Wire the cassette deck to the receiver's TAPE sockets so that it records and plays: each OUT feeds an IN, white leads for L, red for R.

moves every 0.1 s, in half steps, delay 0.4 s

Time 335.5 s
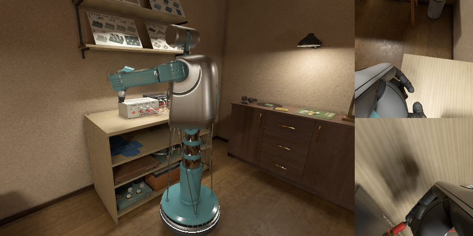C517 R478601717417552522531575442000t521544581i517546624m507543575e490520660 L400563575480568570520433571013t517473606i518433608m507456574e424523491

R494500496i499506502
hold
Ri499504501
Ri499505502
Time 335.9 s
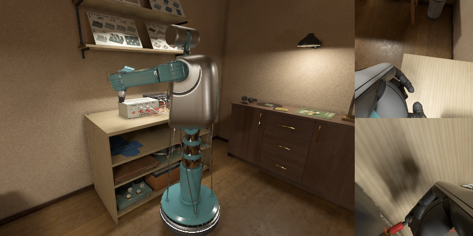C517 R477601716418552522532575442000t521544580i518544623m507543575e489519660 L400563575480568570520433571013t517473606i518433608m507456574e424523491

R494500498
R494500502
R492500506i499506502
R492500508i499506502
R492500508i499506502
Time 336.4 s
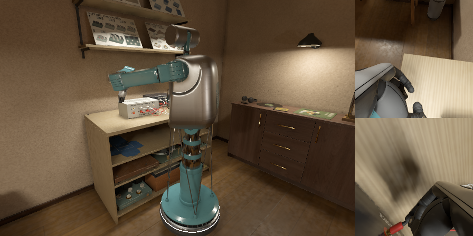C517 R477601716418552522532575442000t521544580i518545623m507543575e488519659 L400563575480568570520433571013t517473606i518433608m507456574e424523491

R492502508
R490502508
R488502505
R488502505
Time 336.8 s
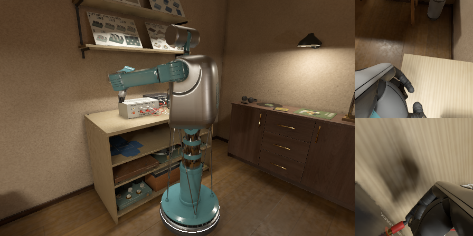C517 R477601717418552522532575442000t521544580i517549625m507543575e490520660 L400563575480568570520433571013t517473606i518433608m507456574e424523490

hold
R486502503i500499500
R488500503
Ri500498499
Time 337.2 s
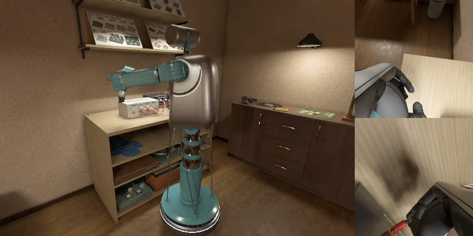C517 R477601718418552522532575441000t521544580i517552626m507543575e490520661 L400563575480568570520433571013t517473606i518433608m507456574e424523491

R490500502
R490500502
R490498504i500496499
R490498504i500495499
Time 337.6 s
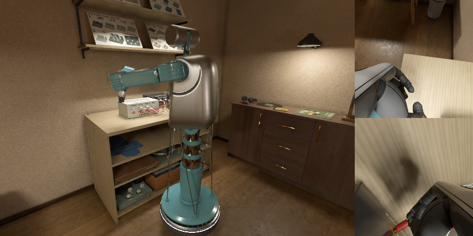C517 R476601718418552522532575442000t521544580i517553626m507543575e491520661 L400563575480568570520433571013t517473606i518433608m507456574e424523491

hold
R490498504i500495499
Ri501493498
R490498504i501492498
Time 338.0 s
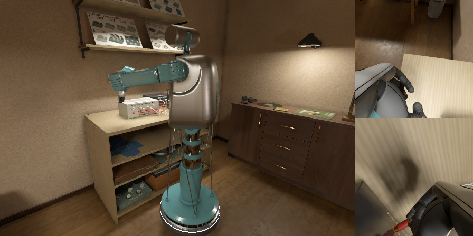C517 R475601719418552522532575442000t521544580i516553626m507543575e491521661 L400563575480568570520433571013t517473606i518433608m507456574e424523490

Ri502489497
Ri501491497
Ri501490497
R488498505i502490497
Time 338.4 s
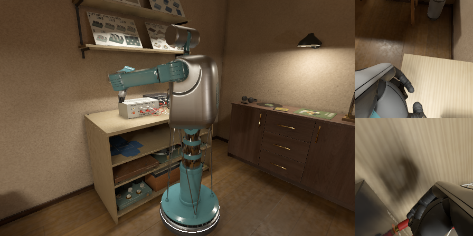C517 R475601719418553522532574441000t521544580i516554626m507543575e491521661 L400563575480568570520433571013t517473606i518433608m507456574e424523491

Ri502490496
Ri502488496
Ri501489496
Ri502489496
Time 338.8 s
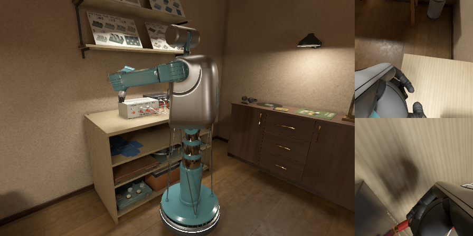C517 R475601719418553521532574441000t521544580i517551626m507543575e491521661 L400563575480568570520433571013t517473606i518433608m507456574e424523491

R486498507
R488498509i502488495
R488500509
R488500509i501487495
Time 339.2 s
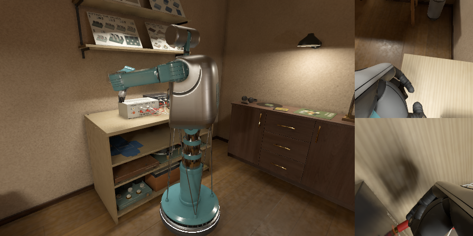C517 R475601719418553521532574441000t521544580i517550625m507543575e491521661 L400563575480568570520433571013t517473606i518433608m507456574e424523491

hold
R488496507
Ri502487495
Ri502488495
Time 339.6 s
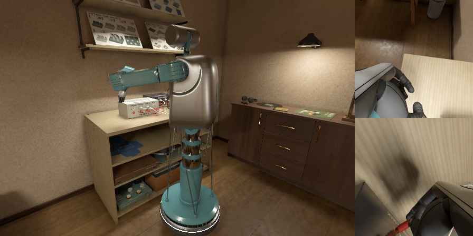C517 R475602719418553521532574441000t521544580i517550625m507543575e492522661 L400563575480568570520433571013t517473606i518433608m507456574e424523491

R488492501
R488494501
hold
hold
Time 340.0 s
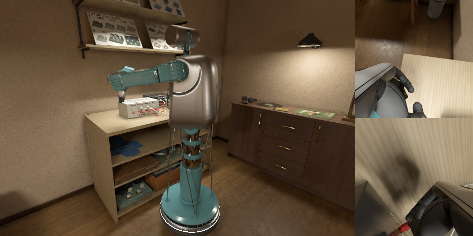C517 R475602720418553522532574441000t521544580i517548624m507543575e493522662 L400563575480569570520433572013t517473606i518433608m507456574e424523491

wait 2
R498498504502498504500
R506500506
R518496505
R530492499
R542486494i500499499
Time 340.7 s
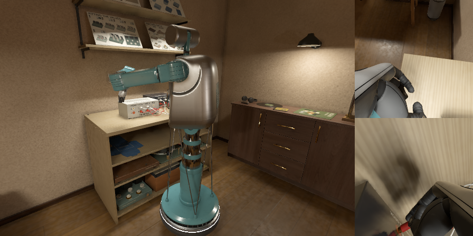C517 R475602721418552522532574442000t521544580i517548624m507543575e493522662 L400563575480568570520433571013t517473606i518433608m507456574e424523491

R549480490i499504502
R549464486i499506503
R547448486i499508503
R543434484i499504501
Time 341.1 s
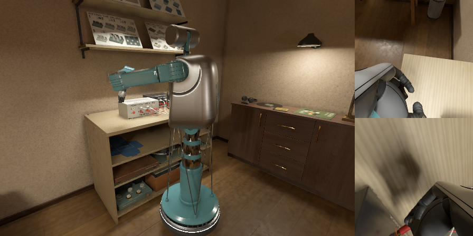C517 R481600721417551521531575442000t521544580i519539621m507543575e495521663 L400563575480568570520433571013t517473606i518433608m507456574e424523490

R543424484i500502501
R543420484
R541420484
R539422486i499502501
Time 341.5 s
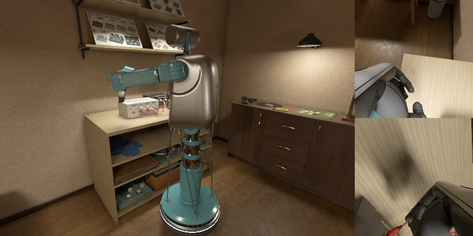C517 R491590718417551522531575442000t521544580i518545624m507543575e493513663 L400563575480568570520433571013t517473606i518433608m507456574e424523491

R535428488
R529444489
R518462493e506474500
R510482496e504482498
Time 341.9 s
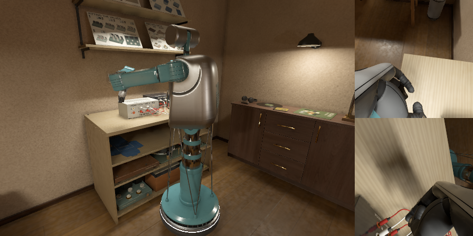C517 R500573714417551522531575442000t521544580i518547624m507543575e492503662 L400563575480568570520433571013t517473606i518433608m507456574e424523491

Re506492502
hold
hold
R498500500
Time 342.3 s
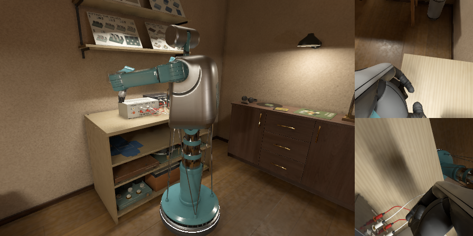C517 R504564713417551522531575442000t521544580i517548625m507543575e492498662 L400564575480568570520433571013t517473606i518433608m507456574e423523491

Rt500500507i499508502m499500504
Rt498492529i499525505m499504521
Rt496468543i500544503m498526543
Rt495449535i504548498m498549544
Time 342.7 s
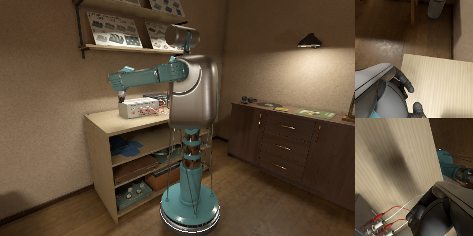C517 R504564713417551521531575442000t521544580i517548625m507543575e493497662 L400563575480568570520433571013t517473606i518433608m507456574e424523490

Rt496454517m499558529
Rt498470501i504518496
Rt499487498i502507498m500520501
Rm500507500
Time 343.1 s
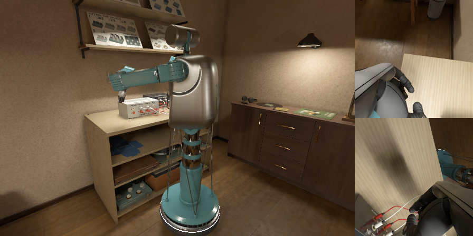C517 R504564713417551521531575442022t518530616i516579629m504553607e493497662 L400563575480568570520433571013t517473606i518433608m507456574e424523491

Rt500497499m500503500
hold
Rt500499500
hold
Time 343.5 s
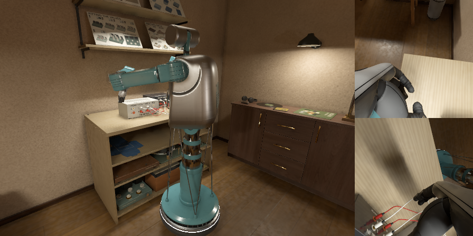C517 R504564713417551521531575442096t515489623i521604625m504605625e493497662 L400563575480568570520433571013t517473606i518433608m507456574e424523491

hold
hold
hold
hold
hold
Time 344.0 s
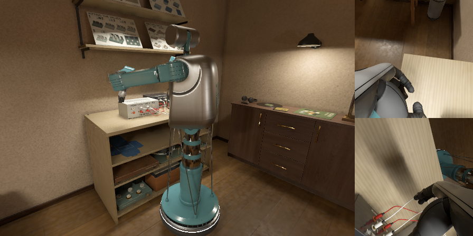C517 R504564713417551521531575442096t515487623i521605624m504606625e493497662 L400563575480568570520433571013t517473606i518433608m507456574e424523491

hold
hold
hold
hold
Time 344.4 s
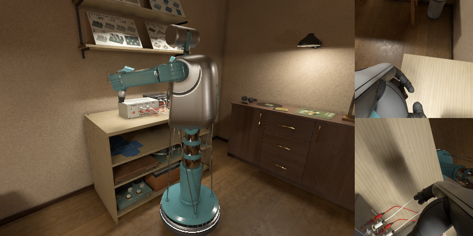C517 R504564713417551521531575442096t515488623i521605624m504606625e493497662 L400563575480568570520433571013t517473606i518433608m507456574e424523491

hold
hold
hold
hold
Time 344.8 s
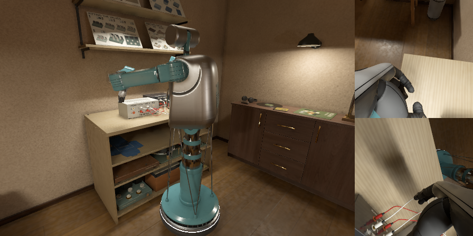C517 R504564713417551521531575442096t515488623i521605624m504606625e493497662 L400563575480568570520433571013t517473606i518433608m507456574e424523491

done
